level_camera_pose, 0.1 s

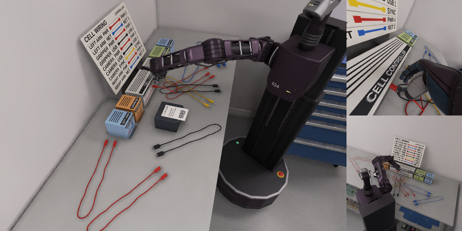R -94 744 945, -20 98 6, 28 0 96, 17, tips 12 24 104, 19 54 105, 4 54 105, -8 34 53, -18 34 47. Base. Camera 831, 0 73 68, 100 0 0
R477686486480598506528500596017t500500500i500500500m500500500r500500500l500500500 B500500500

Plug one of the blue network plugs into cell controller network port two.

R477686487480598507531500595023t501495501i501506500m501505500r500500502l501499502
